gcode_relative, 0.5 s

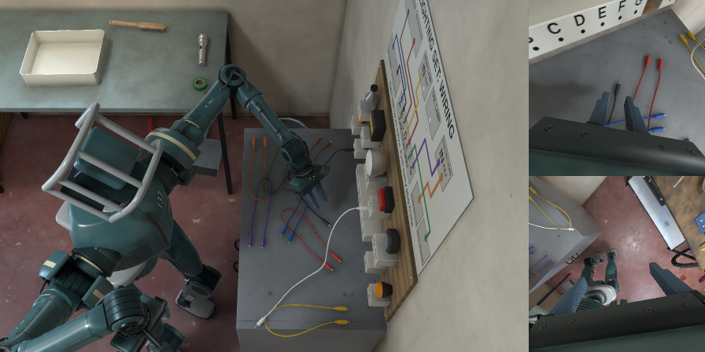R 322 -252 1340, 0 0 -100, 0 -100 0, 110. L 446 403 989, 56 -17 -81, -27 -96 1, 28. Base. Camera 671 -365 2421, -26 46 -85, 88 47 -1

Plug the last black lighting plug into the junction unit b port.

T2 G91 G1 X25.6 Y-13.3 Z-29.7 A0.0 B0.1 C-1.3 S27.7
